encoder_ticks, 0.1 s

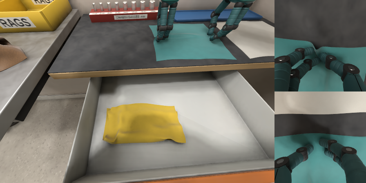R joints 74 62 -76 82 88 -76 -144, 513 -312 857, 0 -1 -100, -100 0 0, 16, tips 0 -22 145, 12 5 147, -12 15 146. L joints 93 -6 -74 23 -94 81 47, 522 -113 857, -2 -1 -100, 100 1 -2, 3, tips 0 7 145, 12 -20 147, -12 -7 147. Torso joints 486. Base. Head -4 58. Camera 176 -4 1028, 53 -4 -85, -7 -100 0
2895,2755,1183,2983,3053,1184,408,16,0,-22,145,12,5,147,-12,15,146,3107,1980,1206,2310,973,2971,2585,3,0,7,145,12,-20,147,-12,-7,147,486,0,0,2048,2002,2707

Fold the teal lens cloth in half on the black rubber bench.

2894,2753,1182,2980,3053,1185,406,15,0,-22,146,12,1,146,-12,16,146,3108,1976,1205,2301,972,2968,2581,0,0,-24,124,12,7,135,-12,20,131,485,0,0,2048,2003,2705
